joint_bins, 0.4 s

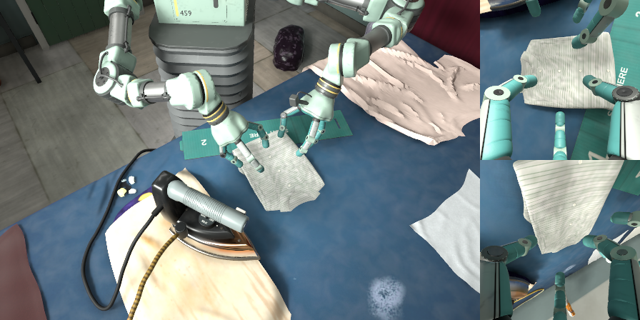R joints 66 0 -63 83 -144 89 141, 527 193 87, 16 57 -80, 4 81 58, 82, tips 0 -48 146, 42 24 146, -43 25 146. L joints 69 76 -73 122 -116 67 -91, 464 306 84, 39 -36 -84, -51 -85 13, 82, tips 0 49 147, 42 -24 147, -43 -24 147. Torso joints 319. Base. Camera 1056 207 780, -60 -6 -80, -8 100 -1

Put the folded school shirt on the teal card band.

128 122 129 103 128 119 122 147 128 128 128 128 128 128 128 128 128 120 131 125 132 109 123 151 147 128 128 128 128 128 128 128 128 128 128 128 128 128
